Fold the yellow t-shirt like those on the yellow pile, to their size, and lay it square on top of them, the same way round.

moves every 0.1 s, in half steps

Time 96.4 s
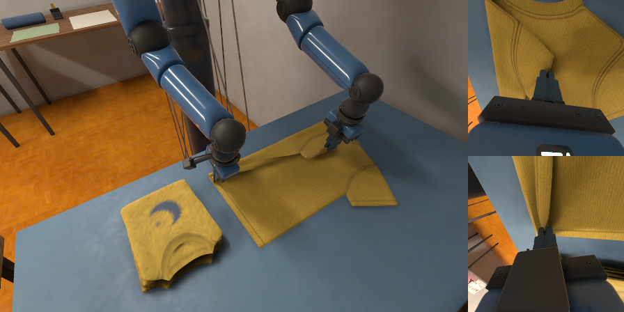C545 R481643369480593532549538421004e444558406 L568642395489598518551521417003e539553448

R500502500 L500510500
L500506500
L500502500
R500500500 L500500500501500502500
hold
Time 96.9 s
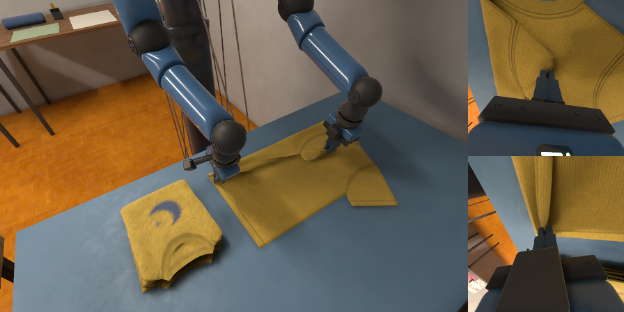C545 R481644369480592532549538421004e445558406 L568644395489598519551522417003e540552447

hold
hold
hold
R500498500501500502516 L500500500500500500516
R501498497501500502526 L501498497500500500526
R504496494 L504498494
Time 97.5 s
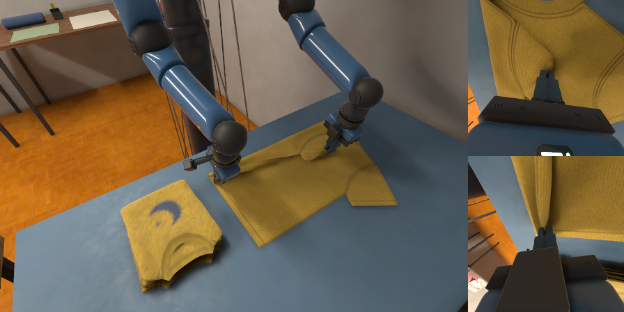C545 R481643369479592533548539422004e446557405 L568644394488598519551522417003e540552446

R505494493500500500530 L505498493500500500530
R505494493 L505496493
R504496491 L505496493
R504496494 L504498494
R503496496 L503498496
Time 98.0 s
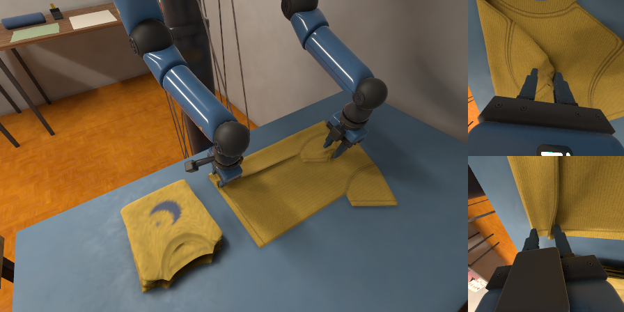C545 R482642366479592533548539422034e447557403 L569643392488598519551522417033e541551444

hold
hold
hold
R504504494488500490500 L504502494493500495500
R509508487476500483500 L507502487487500491500
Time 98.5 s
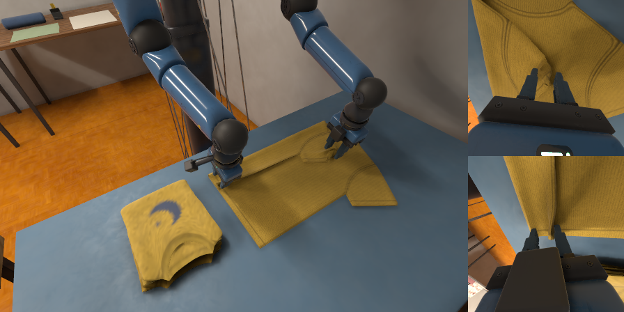C545 R483643365483595527550532419034e446557405 L570644391491598515551518416033e541551445

R508506485470500481500 L507502487484500490500
R510506484469500482500 L507502487482500491500
R510506484469500482500 L507504487482500491500
R512504483471500483500 L509504487484500490500
R513502480483500488500 L511502481490500494500
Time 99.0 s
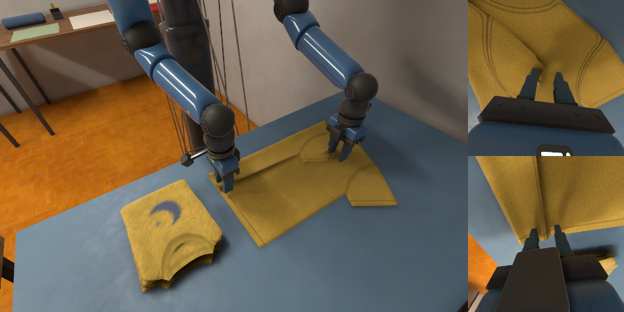C545 R486644361499600501553501415034e436560417 L572644388499600501552501415033e537555452

R513502478 L510500479
R514500475 L513500478
R514500475 L513502478
R515500477 L513500478
R513500480 L514498479
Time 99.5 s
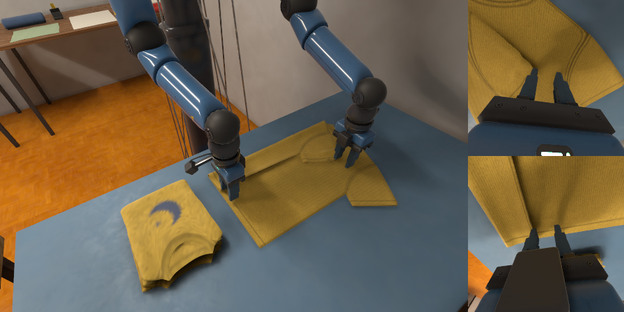C545 R490645354500600500553500415034e440560412 L576645381500600500552500415033e541551445

R512500479 L513498480
R512498479 L511498481
R511494486 L507494487
R505490493 L505490493
R504482494 L504482494
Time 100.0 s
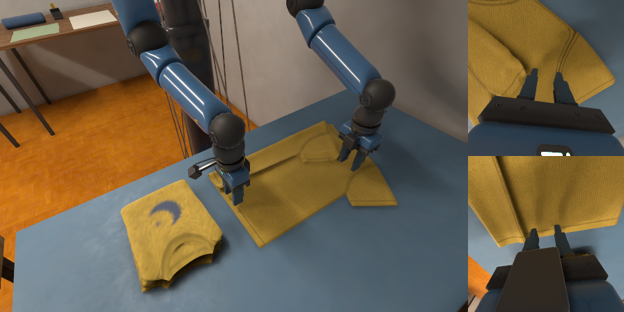C545 R492644350500600500553500415034e443558408 L578644378500600500552500415033e544548440

R504474491 L504474491
R509466487 L506466490
R512460483500500500497 L509460487500500500497
R512452479 L511454481
R514446475 L513448476
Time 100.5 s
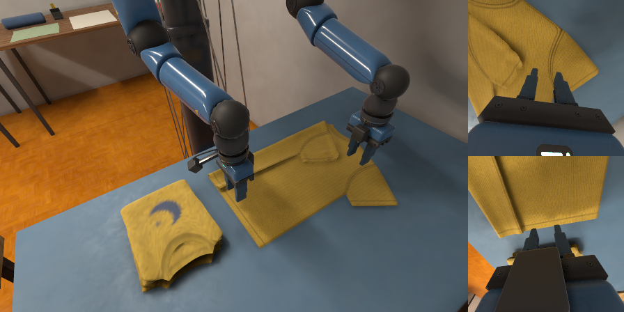C545 R495632345500600500553500415034e444558406 L581632374500600500552500415033e544548440

R518442473 L515442472
R519440470 L519438470
R520436468 L520434468
R521432465 L521432465
R521430462 L523430462
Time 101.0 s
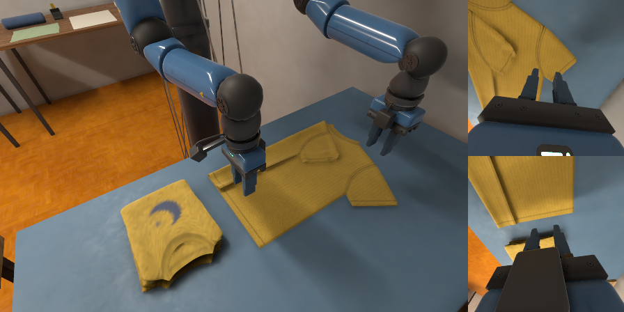C545 R500615337500600500553500415031e449555400 L586615365500600500552500415030e547544434

R521432462 L524430459
R521434462 L522434460
R522436464500500500497 L522436460
R521440465 L521440462
R518446469 L519446466500500500497
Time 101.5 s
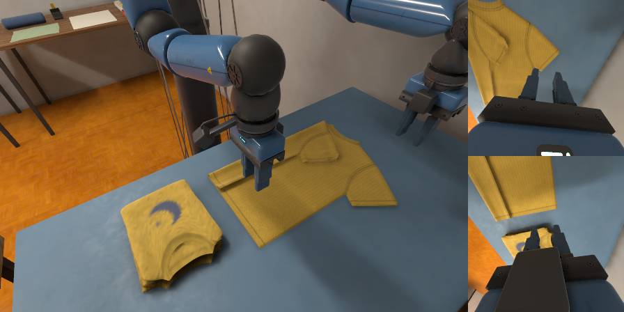C545 R506597326500600500553500415031e456549390 L592597354500600500552500415030e553533424

R516454474 L517454471
R513462478 L514462475
R510472484 L512472483
R504482491 L506482490
R503492496 L503490496
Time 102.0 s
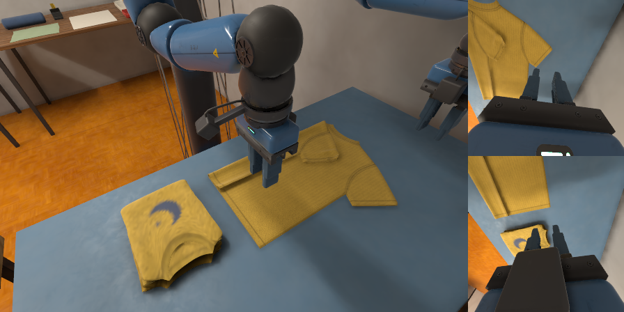C545 R509589322500600500553500415028e460545384 L596590349500600500552500415027e556525418

hold
hold
hold
R500502500 L500502500
R500510500e500510500 L500510500e499510498
R500520500e500522500 L500520500e499522498
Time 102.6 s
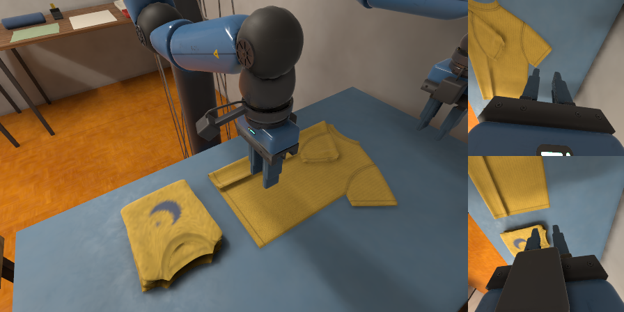C545 R509590322500600500553500415028e460545384 L596590349500600500552500415027e556526418

R498530501e500532500 L500532500e498534501
R500538500e500538500 L500540500e500538500
R500548500e500540500 L500548500e499540498
R500550500e500542500 L500550500e499540498
R498544501e500542500 L500544500e499542498
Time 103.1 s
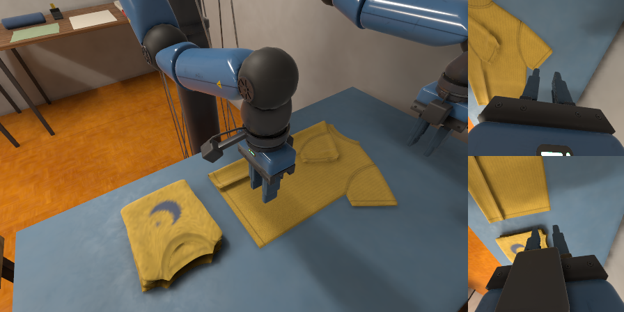C545 R509602322500600500553500415028e460556384 L596602349500600500552500415027e557536418

R498540501e500542500 L500538500e498542501
R501540502e500540500 L498538501e498542501
R501540502e500540500 L498540501e498540501
R500538500e502540499 L500540500e500540500
R498540501e500540500 L500540500e500540500
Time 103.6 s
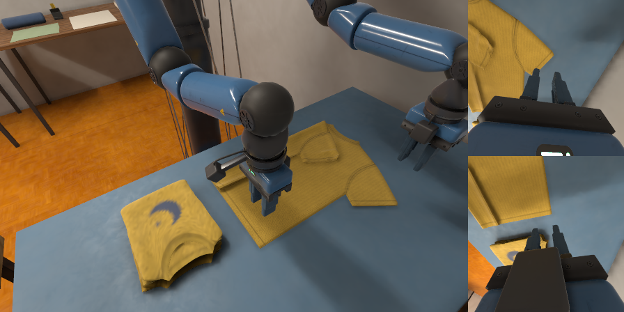C545 R509612322500600500553500415028e460567384 L595612349500600500552500415027e556547418

R500538500e500540500 L500538500e500540500
R500538500e502540499 L500538500e500542500
R500542500e500542500 L500542500e500542500
R498542501e500542500 L500542500e500542500
R498538501e500540500 L500538500e498542501
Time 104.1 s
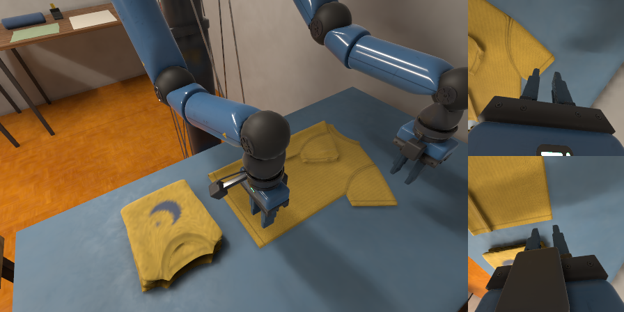C545 R509624322500600500553500415028e460579384 L596624349500600500552500415027e557559418

R500538500e502540499 L500538500e498542501
R500540500e502540499 L498540501e498542501
R501540502e500540500 L498540501e498542501
R501538502e500540500 L500538500e500540500
R500534500e502540499 L501534502e500542500
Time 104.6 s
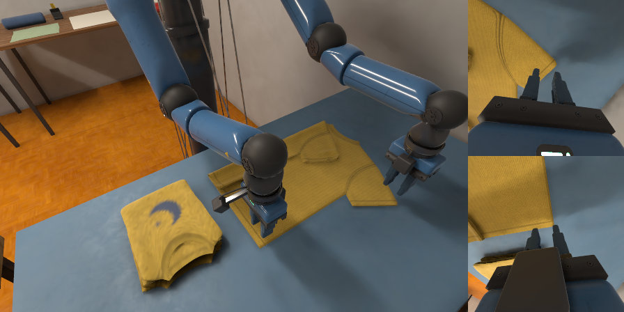C545 R509635322500600500553500415028e460590384 L595635349500600500552500415027e556570418

R498524501e502536499 L501524502e498540501
R498512501e502520499 L500512500e498524501
R500504500
hold
hold
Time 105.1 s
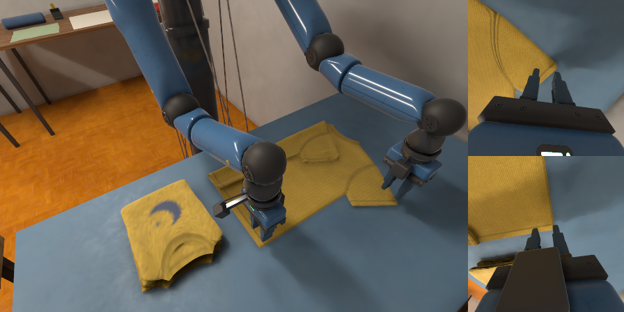C545 R509639322500600500553500415028e461595384 L596639349500600500552500415027e556575418

hold
R500504500 L500506500
R500508500 L500510500
R500514500 L502514499
R498518501 L502518499
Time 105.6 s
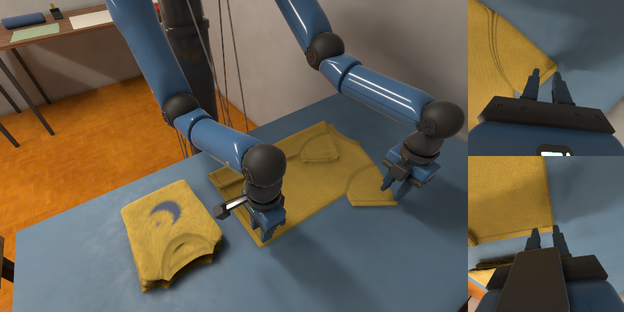C545 R509641322500600500553500415028e460595384 L596641348500600500552500415027e557574418

R498522501 L502522499
R500524500 L502522499
R501524502 L504522498
R501520502 L504520498
R500514500 L502516499
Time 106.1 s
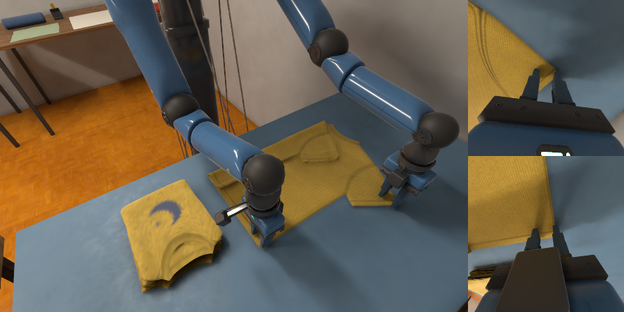C545 R509647322500600500553500415028e460595385 L596647348499600500552500415027e558571416

R500510500 L500510500
hold
hold
R500504500
hold
R498504501500500500496 L500504500500500500496
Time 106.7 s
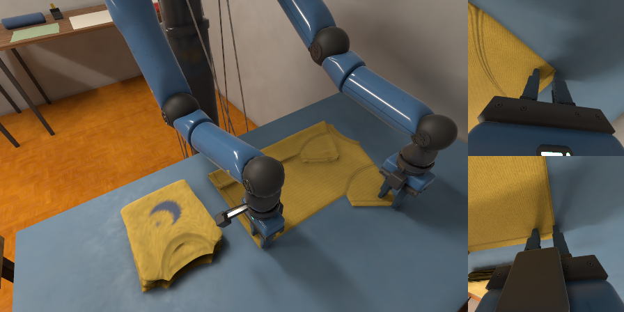C545 R509648322500600500553500415028e460595385 L596648348500600500552500415027e558571416

hold
R497504504500500500492 L499504503500500500492
L497504504
R497504504500500500496 L496504506502500499496
R496504506 L496504506
